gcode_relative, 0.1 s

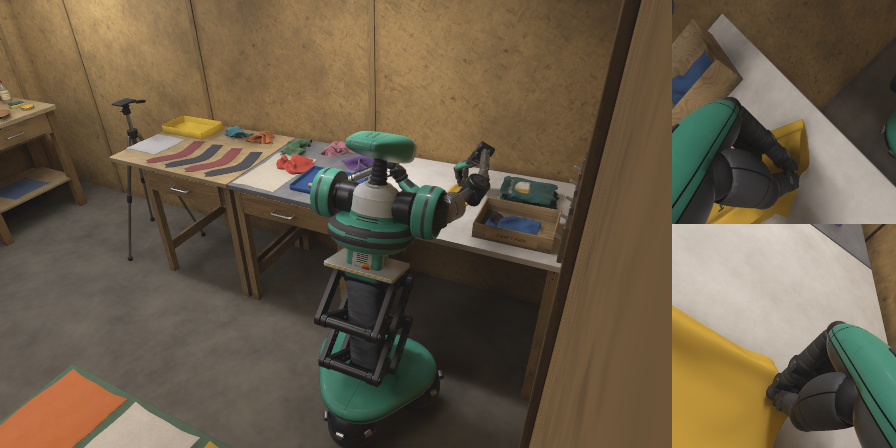R 709 -160 51, -1 -2 -100, 31 95 -3, 0, tips 12 46 123, 21 48 125, 1 52 128, -12 47 121, -28 49 109. L 357 -35 68, 0 0 -100, 23 97 0, 0, tips 13 -40 125, 17 -51 126, 6 -45 63, -10 -43 56, -22 -42 51. Base. Camera -1395 -652 1164, 74 42 -53, 46 -89 -5

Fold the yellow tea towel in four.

T1 G91 G1 X-0.3 Y-1.5 Z2.2 A0.0 B0.0 C0.0 S0.2
T2 G91 G1 X-0.8 Y-1.6 Z1.6 A0.2 B-0.1 C-0.3 S0.0
